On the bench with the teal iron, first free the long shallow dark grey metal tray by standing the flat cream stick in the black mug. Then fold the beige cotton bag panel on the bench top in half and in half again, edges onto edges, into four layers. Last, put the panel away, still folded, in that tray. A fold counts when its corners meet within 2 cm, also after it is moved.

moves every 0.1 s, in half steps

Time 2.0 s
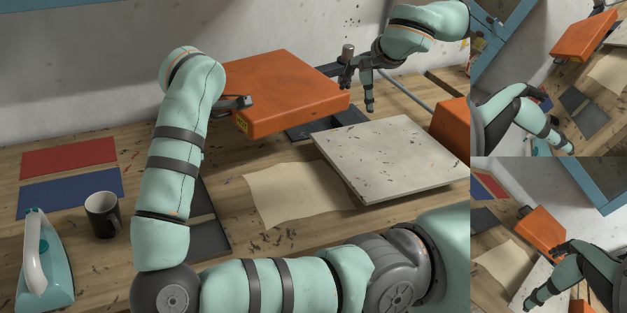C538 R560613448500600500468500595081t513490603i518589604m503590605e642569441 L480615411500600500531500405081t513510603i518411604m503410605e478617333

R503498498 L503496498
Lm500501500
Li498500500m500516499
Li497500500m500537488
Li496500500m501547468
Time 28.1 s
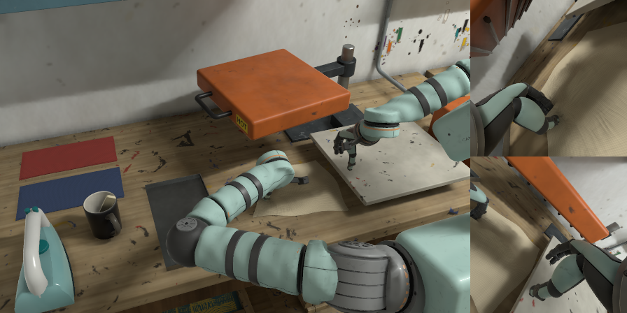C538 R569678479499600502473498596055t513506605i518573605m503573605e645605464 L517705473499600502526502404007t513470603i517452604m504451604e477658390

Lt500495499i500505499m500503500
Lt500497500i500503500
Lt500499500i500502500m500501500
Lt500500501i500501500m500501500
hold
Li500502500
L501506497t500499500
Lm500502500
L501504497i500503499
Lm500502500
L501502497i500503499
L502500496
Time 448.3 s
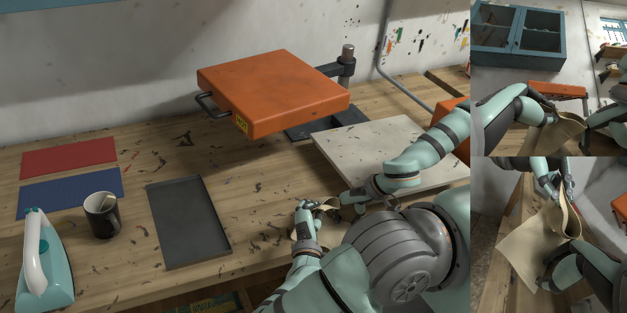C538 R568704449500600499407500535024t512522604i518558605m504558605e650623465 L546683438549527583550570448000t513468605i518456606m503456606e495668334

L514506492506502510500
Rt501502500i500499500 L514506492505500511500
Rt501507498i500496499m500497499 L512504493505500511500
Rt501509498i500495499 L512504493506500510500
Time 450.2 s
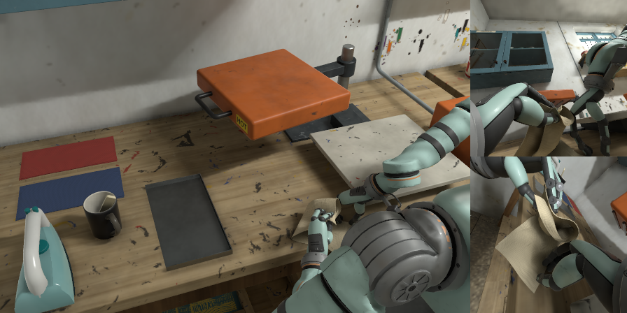C538 R568704448500600499406500535016t513526604i518555605m504554605e650622465 L553687435544527586532584457000t513468605i518456606m503456606e499672333

R504476500501498502500t500495500i500502500m500503500
R506474501500498500500i500503500m500504500
R514474501501496497500t500496500i500502501m500503500
R524474501500494496500
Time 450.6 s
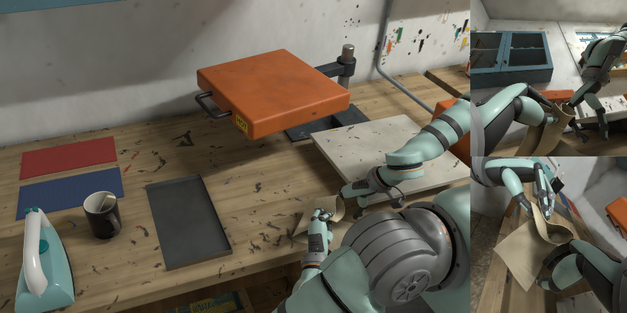C538 R570699449501600500406501533023t513522604i518557605m504557605e652617465 L553687435544527586532584457000t513468605i518456606m503456606e499672333

R530476503497494495500
R533478501497494495500
R532480502499494494500
R526482500499494494500
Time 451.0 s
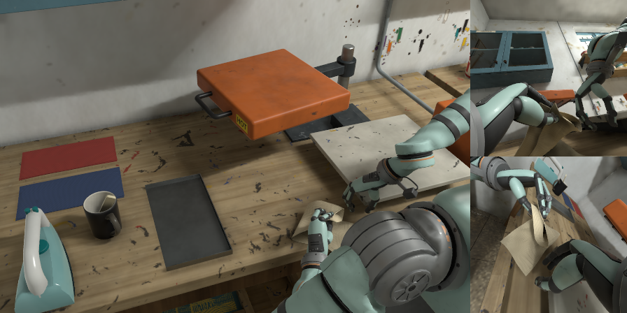C538 R576695449504600498404504529024t513521604i518557606m504558605e656610466 L553687435544527586532584457000t513468605i518456606m503456606e499672333

R516488500
hold
hold
hold
hold
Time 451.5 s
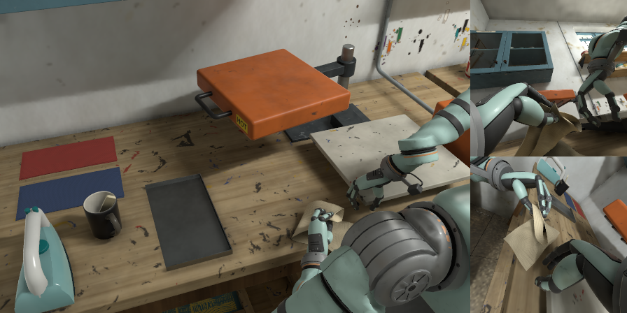C538 R578693450506600498404507527024t513521604i518557606m504558605e657608466 L553687435544527586532584457000t513468605i518456606m503456606e499672333

R503496498
L503500498501500502500
L508504498503500505500
L511506495505498509500
L511506495505498509500
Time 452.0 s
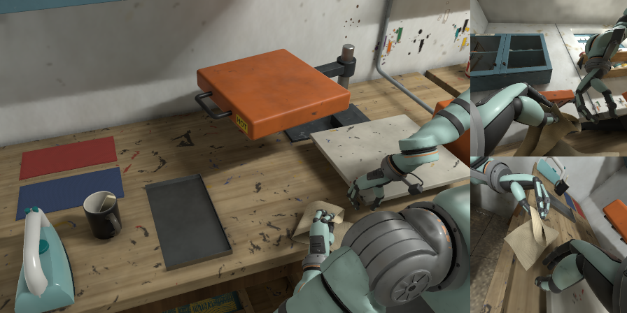C538 R579693450506600498404507527024t513521604i518557606m504558605e658608466 L554688434543527586529586459000t513468605i518456606m503456606e500673333

L511506498504500510500
L511508498504500510500
L511508495505500509500
L511508495505500509500
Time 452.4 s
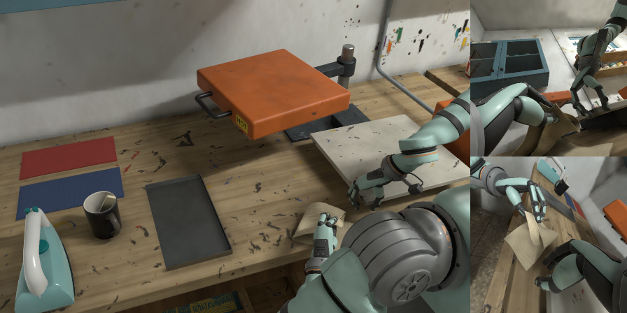C538 R579693450506600498404507527024t513521604i518557606m504558605e657608466 L556691434541526588524589462000t513468605i518456606m503456606e502674334

L512506497505498509500
L510506496505498509500
L510508496504500510500
L511506498504500510500
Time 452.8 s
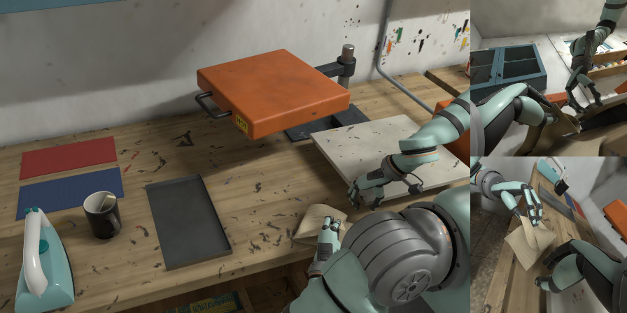C538 R579693450506600498404507527024t513521604i518557606m504558605e657608466 L558693434538526589518592466000t513468605i518456606m503456606e503676334

L511506498505500509500
L510508496505500509500
L510504496
L505500497501500502500
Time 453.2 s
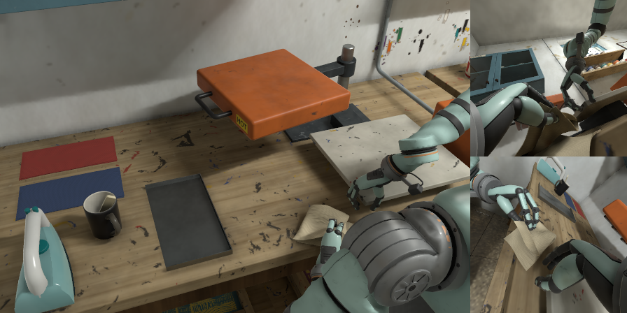C538 R579693450506600498404507527024t513521604i518557606m504558605e657608466 L560695433536525590513594469000t513468605i518456606m503456606e505677335

hold
hold
hold
L502498499501504502500
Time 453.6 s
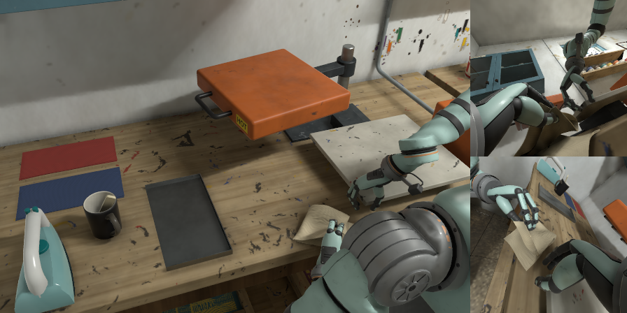C538 R579693450506600498404507527024t513521604i518557606m504558605e657608466 L560695433537525590512594469000t513468605i518456606m503456606e505677335

L503498498503508501500
L502498496504508500500
L502498496504508500500
L502496496503510501500
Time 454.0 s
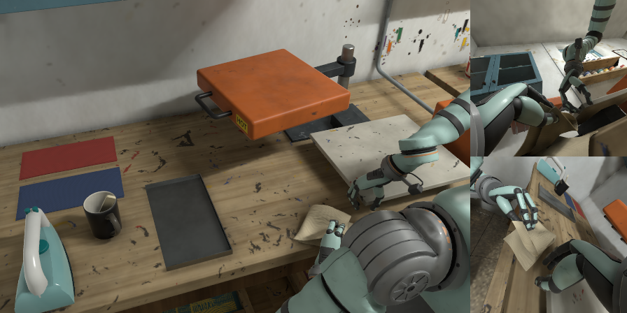C538 R579693450506600498404507527024t513521604i518557606m504558605e657608466 L560695433543522588510595471000t513468605i518456606m503456606e503676337

L505496497503510501500
L505498497503508501500
L503498498506510501500
L502498496504510500500
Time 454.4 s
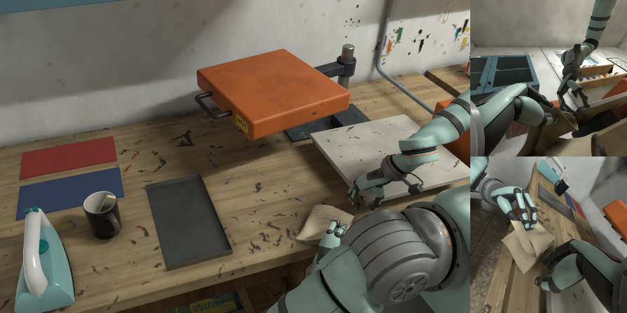C538 R579693450506600498404507527024t513521604i518557606m504558605e657608466 L561695432549520585508596473000t513468605i518456606m503456606e500675340

L502498496503508501500
L503496498503510501500
L505498497503510501500
L505498497504508500500
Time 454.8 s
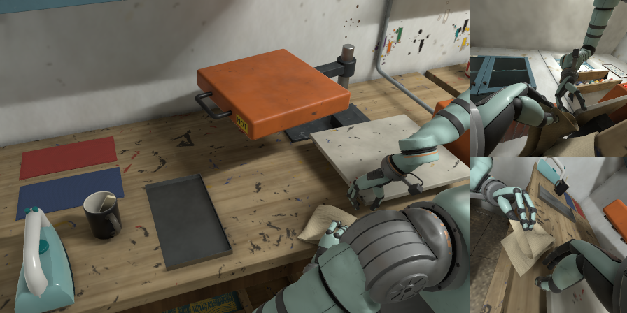C538 R579693450506600498404507527024t513521604i518557606m504558605e657608466 L561695432555518582506597475000t513468605i518456606m503456606e499673342

L503498498504508500500
L502498496503510501500
L502496496503510501500
hold
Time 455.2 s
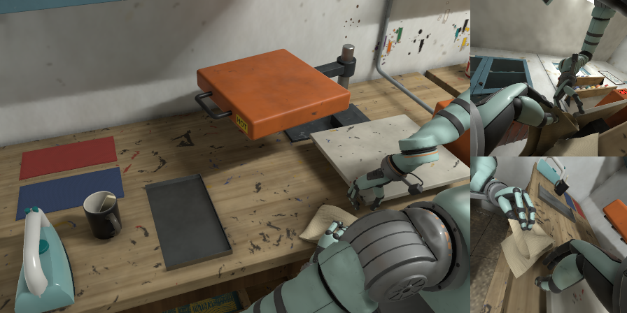C538 R579693450506600498404507527024t513521604i518557606m504558605e657608466 L562695431560516578504597477000t513468605i518456606m503456606e497672345

hold
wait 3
L502498499
L502498499501498502500
L501498502499496503500
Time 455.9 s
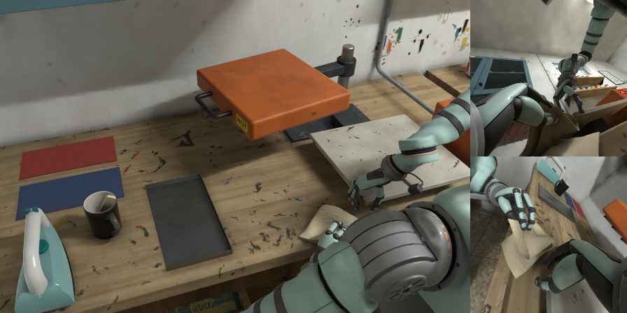C538 R579693450506600498404507527024t513521604i518557606m504558605e658608466 L562695431560516579504597477000t513468605i518456606m503456606e497672345

L498498504498492501500
L497498502498492501500
L497498502498492501500e501500497
L497498502498492501500
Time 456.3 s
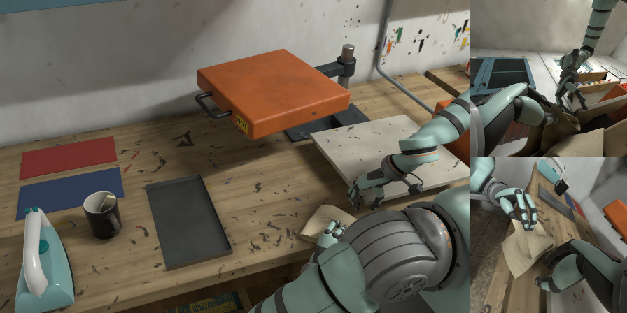C538 R579693450506600498404507527024t513521604i518557606m504558605e658608466 L561695432554518582505597475000t513468605i518456606m503456606e498673344

L497496502498492501500
L498496504498492501500
L499498503498492501500
L497498502498490501500
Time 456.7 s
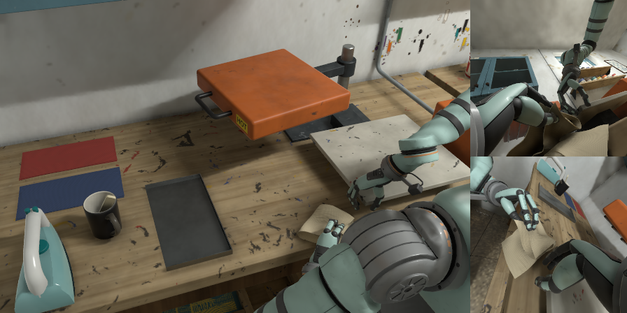C538 R579693450506600498404507527024t513521604i518557606m504558605e657608466 L560695433550520585506597474000t513468605i518456606m503456606e499674342

L497498502498492501500
L498498501498492501500
L498498501498494501500
hold
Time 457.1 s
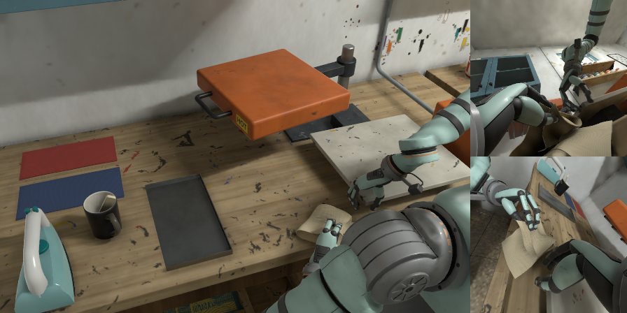C538 R579693450506600498404507527024t513521604i518557606m504558605e657608466 L558695434544521587507596473000t513468605i518456606m503456606e500674340

hold
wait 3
L500492500497500495500
L497486502494500490500
L495484503493500488500
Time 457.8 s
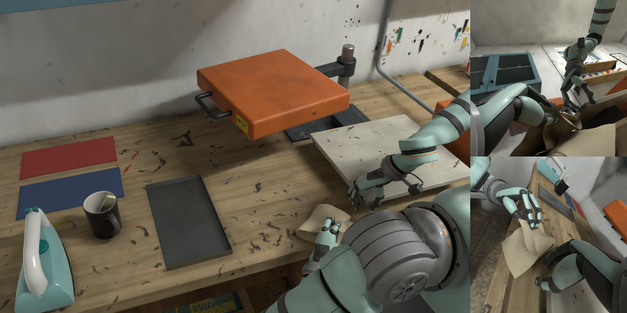C538 R579693450506600498404507527024t513521604i518557606m504558605e657608466 L558694434545522587510595471000t513468605i518456606m503456606e500674340

L495484503493500485500
L495484503493500485500
L495484503492500486500
L495484503492500486500
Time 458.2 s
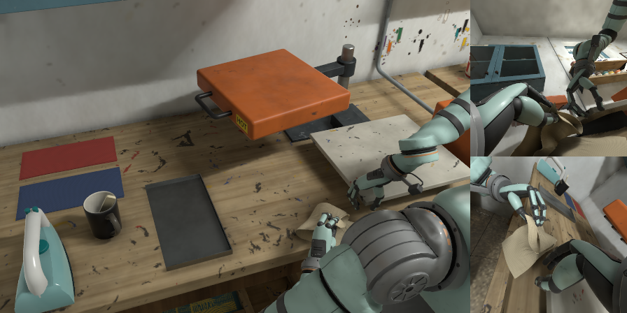C538 R579693450506600498404507527024t513521604i518557606m504558605e657608466 L556691435548522585520591465000t513468605i518456606m503456606e499673339

L495484503492498486500
L497484502492498486500
L497484502492500486500
R501498497 L495484503493500485500
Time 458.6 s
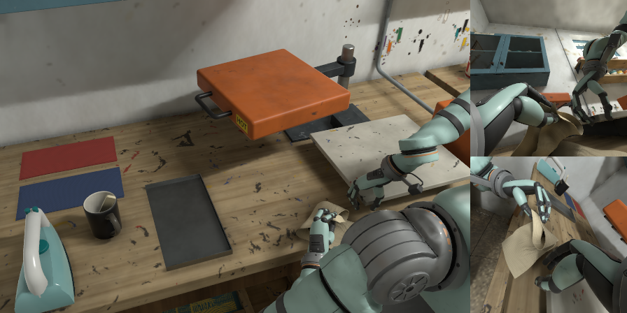C538 R579693450506600498404507527024t513521604i518557606m504558605e657608466 L555688436550522584530586459000t513468605i518456606m503456606e498672338

L492486502493500485500
L492486502492500486500
R499500498499500503500 L495486503492500486500
R498502497498500504500 L495486503492500486500
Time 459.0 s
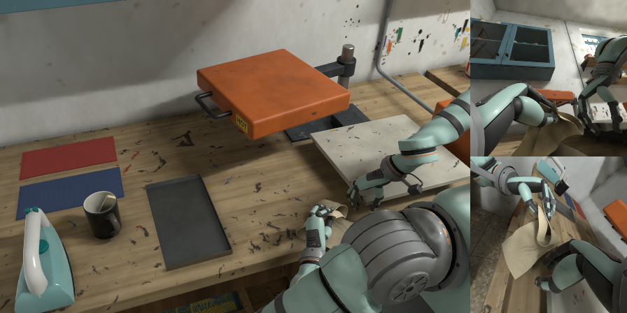C538 R578693449506600497404506527024t513521604i518557606m504558605e657609466 L553686437552522582540579454000t513468605i518456606m503456606e497671338

R498502497498502504500 L493488504492500486500
R498502497499502506500 L491488505492500486500
R498502497499500506500 L491488505492500486500
R497502495497502507500 L493490504490500487500
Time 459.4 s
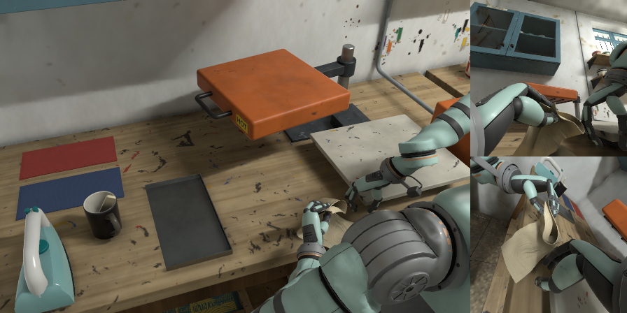C538 R577694449502600496404503528024t513521604i518557606m504558605e659611466 L551684439555522581548571449000t513468605i518456606m503456606e495669338

R496504493497502507500 L493490504491500489500
R497504495497500507500 L493488504493500488500
R497504495497502507500 L491490505492500486500
R495504496497502507500 L491490505492500486500
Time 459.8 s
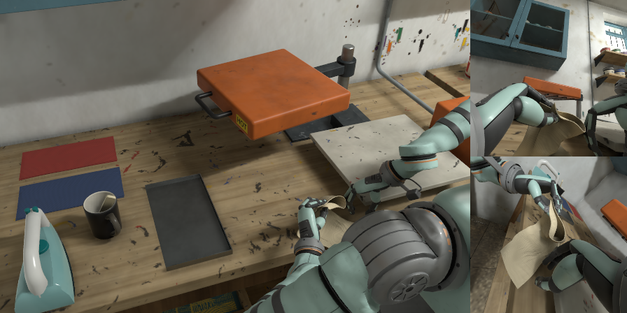C538 R576695448498600494404500529024t513521604i518557606m504558605e660616466 L550682440557522579553564444000t513468605i518456606m503456606e494667338

R495504496497502507500 L491488505492500486500
R497504495497502507500 L491488505492500486500
R497504495497502507500 L491490505492500486500e485484509
R497504495499502506500 L493490504491500489500e485484509
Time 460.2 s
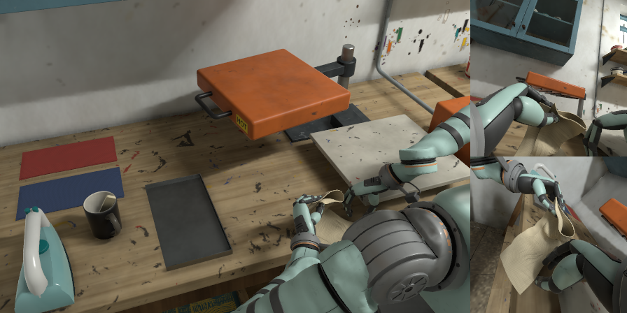C538 R574697447493599491405496531024t513521604i518557606m504558605e662620466 L547680441560521578560552440000t513468605i518456606m503456606e491664339

R495504496499500506500 L495490503492500491500
L496494500496500493500
hold
L502496499
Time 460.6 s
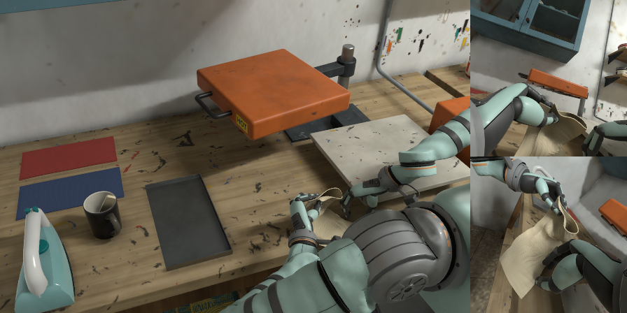C538 R573698447490599490405494531024t513521604i518557606m504558605e662622466 L546679442561521577563547438000t513468605i518456606m503456606e490663340

hold
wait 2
R502506499 L502496499
R502514499 L500496500
R502516496502500499500 L498494501
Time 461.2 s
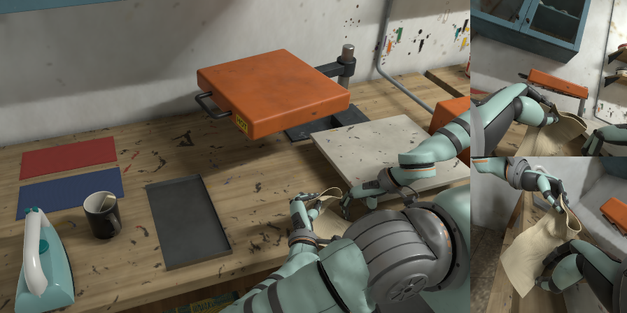C538 R573700447490599490405494531024t513521604i518557606m504558605e662624466 L546679442561521577563547438000t513468605i518456606m503456606e490663340

R502514496
R502514499 L499496498
R502514499503500501500 L497496499
R493508497 L493496500
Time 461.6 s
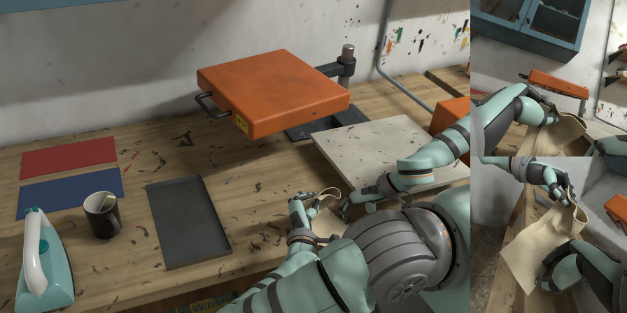C538 R573704447491599492405494531024t513521604i518557606m504558605e661627465 L545679442561521577563547438000t513468605i518456606m503456606e489662340

R486500497 L487496498
R482498497 L483496496
R480498498 L483498496
R480498498 L483498499
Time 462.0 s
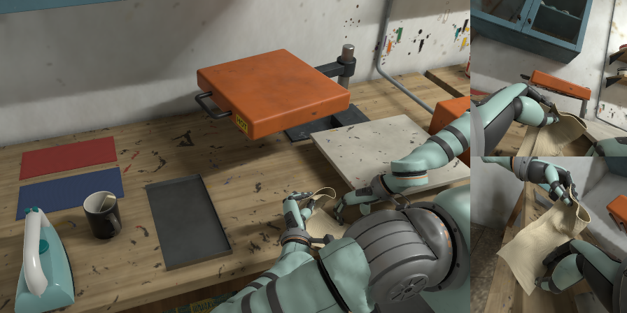C538 R569704446491599492405494530024t513521604i518557606m504558605e657627465 L541679442561521577563547438000t513468605i518456606m503456606e488660339

R483498499 L484498500
R484498500 L484496500
R483498503 L484496500
R483498503t500501501 L485496502
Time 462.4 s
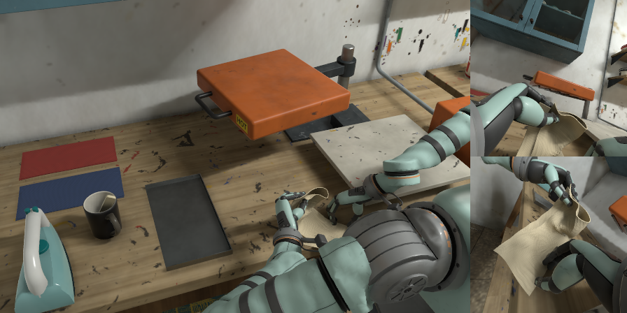C538 R565704447491599492405494531025t513521604i518557606m504558605e653627465 L537679442561521577563547438000t513468605i518456606m503456606e486657339

R483498503 L486498504
R483498506 L486498504
R484498505 L486498504
R492500502
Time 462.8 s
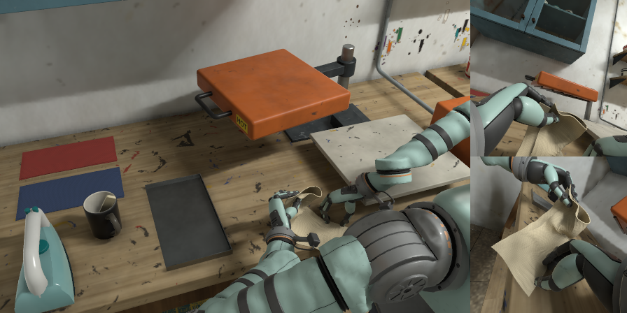C538 R561704448491599492405494530025t513520605i518557606m504558605e649627464 L534679443561521577563547438000t513468605i518456606m503456606e485655339

R498500501t500501499 L500496500
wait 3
Rt500501500
hold
hold
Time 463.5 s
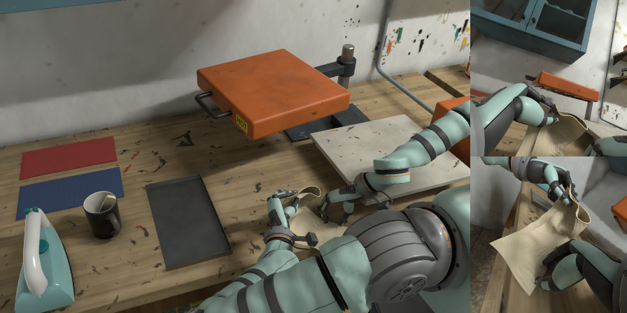C538 R560704448491599492405494531024t513521604i518557606m504558605e649627464 L533679444561521577563547438000t513468605i518456606m503456606e485655339

L502496499498500497500
L498496501496500493500
L498496501495502491500
Rt499500500 L498496501494500490500
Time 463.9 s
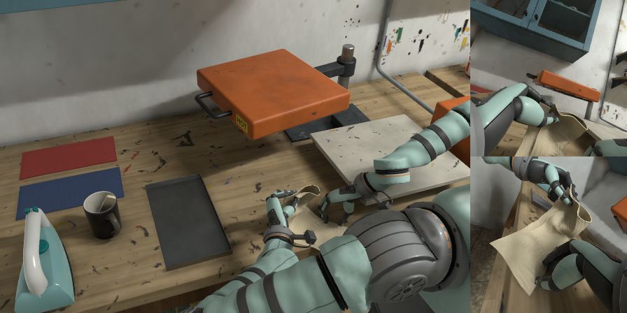C538 R560704448491599492405494531024t513521604i518557606m504558605e649627464 L532678444562520576564542436000t513468605i518456606m503456606e484654340

L498496501495500491500
L498496501495500491500
L498496501495500491500
L498496501495500491500
